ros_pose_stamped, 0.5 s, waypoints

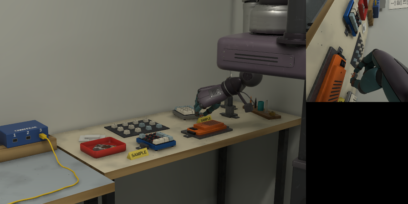R 419 -199 894, 60 -37 -71, 53 85 0, 4, tips 15 33 124, 16 60 125, 6 44 67, -10 42 59, -22 41 53. Base. Camera -442 1091 1311, 63 -74 -24, -76 -65 0
pose: {position: {x: 0.4188, y: -0.1992, z: 0.8944}, orientation: {x: 0.257, y: 0.889, z: -0.103, w: 0.365}}
gripper: {position: 0.0039}
thumb: {thumb_x: 0.0155, thumb_y: 0.0330, thumb_z: 0.1235}
index: {index_x: 0.0158, index_y: 0.0602, index_z: 0.1247}
middle: {middle_x: 0.0063, middle_y: 0.0436, middle_z: 0.0666}
ring: {ring_x: -0.0096, ring_y: 0.0415, ring_z: 0.0589}
little: {little_x: -0.0216, little_y: 0.0410, little_z: 0.0533}
base: {forward: 0.0000, left: 0.0000, turn_left: 0.000}

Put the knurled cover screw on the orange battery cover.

pose: {position: {x: 0.4188, y: -0.1992, z: 0.8884}, orientation: {x: 0.170, y: 0.798, z: -0.117, w: 0.566}}
gripper: {position: 0.0010}
thumb: {thumb_x: 0.0152, thumb_y: 0.0365, thumb_z: 0.1227}
index: {index_x: 0.0163, index_y: 0.0580, index_z: 0.1243}
middle: {middle_x: 0.0062, middle_y: 0.0435, middle_z: 0.0664}
ring: {ring_x: -0.0098, ring_y: 0.0410, ring_z: 0.0595}
little: {little_x: -0.0210, little_y: 0.0401, little_z: 0.0539}
base: {forward: -0.0002, left: 0.0001, turn_left: 0.000}
